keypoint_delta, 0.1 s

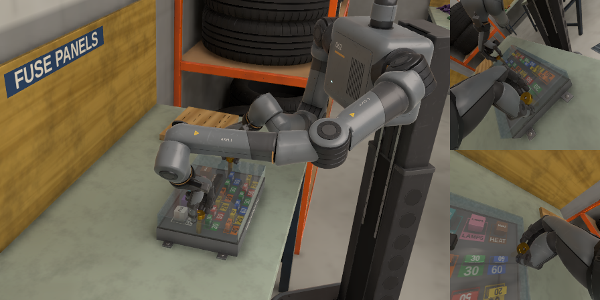R 59 773 1434, 0 100 -1, -74 1 67, 24, tips 17 25 124, 25 66 125, 6 65 123, -13 42 57. L -25 770 1116, 0 100 0, -48 0 -88, 34, tips 17 -22 124, 26 -73 125, 6 -72 125, -13 -40 66. Base. Camera 872, 2 46 89, 100 -5 0

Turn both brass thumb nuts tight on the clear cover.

R500501501501501497498500506t501500500i500503500m500503500r500500500 L500500500503500504498500496t500501500i500499500m500500500r500500500
